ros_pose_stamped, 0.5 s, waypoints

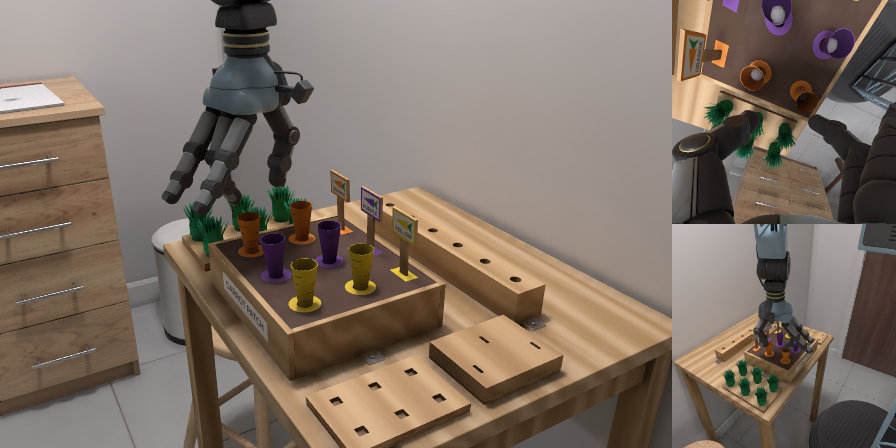R 364 326 158, 0 -1 -100, -83 -55 0, 62, tips 0 -44 176, 30 122 159, 0 42 178, -30 122 159. Camera 217 -503 472, 28 87 -42, 95 -31 0
pose: {position: {x: 0.3642, y: 0.3258, z: 0.1581}, orientation: {x: 0.882, y: -0.472, z: 0.004, w: 0.004}}
gripper: {position: 0.0619}
thumb: {thumb_x: 0.0000, thumb_y: -0.0436, thumb_z: 0.1761}
index: {index_x: 0.0303, index_y: 0.1224, index_z: 0.1591}
middle: {middle_x: 0.0000, middle_y: 0.0416, middle_z: 0.1781}
ring: {ring_x: -0.0303, ring_y: 0.1220, ring_z: 0.1594}

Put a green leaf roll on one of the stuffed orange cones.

pose: {position: {x: 0.2886, y: 0.4663, z: 0.1026}, orientation: {x: 0.945, y: -0.326, z: 0.000, w: 0.003}}
gripper: {position: 0.0628}
thumb: {thumb_x: 0.0000, thumb_y: -0.0439, thumb_z: 0.1762}
index: {index_x: 0.0303, index_y: 0.1253, index_z: 0.1562}
middle: {middle_x: 0.0000, middle_y: 0.0420, middle_z: 0.1781}
ring: {ring_x: -0.0303, ring_y: 0.1259, ring_z: 0.1555}
